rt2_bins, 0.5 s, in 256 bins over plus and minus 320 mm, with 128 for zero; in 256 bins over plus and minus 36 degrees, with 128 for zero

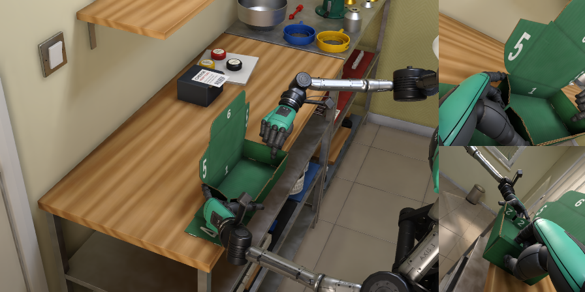R 510 -88 880, 11 43 -90, 13 89 44, 0, tips 16 38 122, 17 57 124, 7 45 64, -10 43 57, -22 42 51. L 568 119 874, -12 -94 -33, -99 13 -2, 96, tips 22 34 111, 23 -125 115, 6 -44 74, -9 -40 66, -19 -38 57. Base. Camera 253 1206 1863, 25 -77 -59, -95 -32 2

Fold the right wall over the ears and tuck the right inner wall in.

0 128 128 127 58 138 126 255 127 124 130 127 132 131 128 128 128 128 128 127 128 128 128 129 144 139 144 123 117 0 128 128 128 128 128 128 128 128 128 128 128 128 128 128 128 128 128 128
